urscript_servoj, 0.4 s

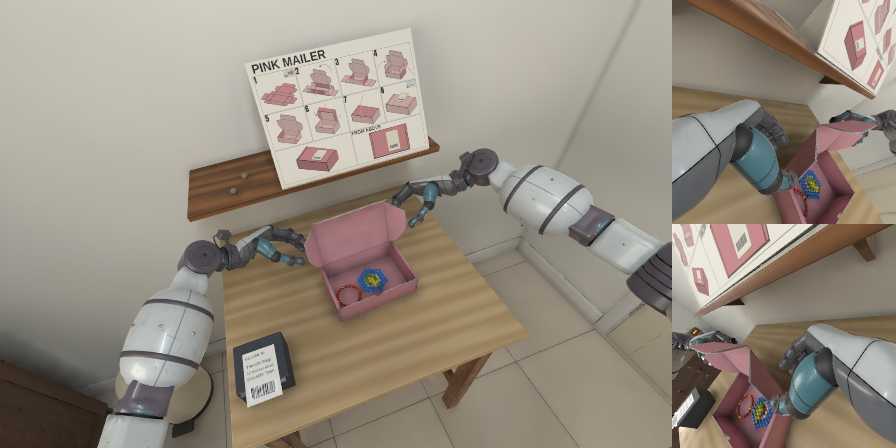R joints 85 44 -51 68 118 -65 11, 843 -210 919, -40 79 -46, 91 35 -21, 49, tips 21 23 153, 30 92 155, 6 93 154. L joints 81 38 -47 77 106 -59 24, 839 107 924, -37 -81 -46, -93 31 20, 49, tips 21 -24 153, 30 -93 155, 6 -93 155. Torso joints 411. Base. Camera 293 122 1551, 68 -16 -71, -33 -94 -11
servoj([1.4807, 0.7616, -0.8911, 1.1879, 2.0587, -1.1394, 0.1967]) # right
rq_move(151) # right
set_thumb([0.021, 0.023, 0.153]) # right
set_index([0.030, 0.092, 0.155]) # right
set_middle([0.006, 0.093, 0.154]) # right
servoj([1.4130, 0.6709, -0.8163, 1.3403, 1.8535, -1.0283, 0.4197]) # left
rq_move(151) # left
set_thumb([0.021, -0.024, 0.153]) # left
set_index([0.030, -0.093, 0.155]) # left
set_middle([0.006, -0.093, 0.155]) # left
set_torso([0.411])
set_base([0.000, 0.000, 0.0000])

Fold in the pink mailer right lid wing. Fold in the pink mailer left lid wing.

servoj([1.4417, 0.7182, -0.8765, 1.1733, 2.1589, -1.1124, 0.2067]) # right
rq_move(154) # right
set_thumb([0.021, 0.024, 0.154]) # right
set_middle([0.006, 0.092, 0.154]) # right
servoj([1.3625, 0.6129, -0.7814, 1.3200, 1.9266, -0.9870, 0.4215]) # left
rq_move(154) # left
set_index([0.030, -0.092, 0.155]) # left
set_middle([0.006, -0.092, 0.155]) # left
set_base([0.000, 0.000, -0.0005])
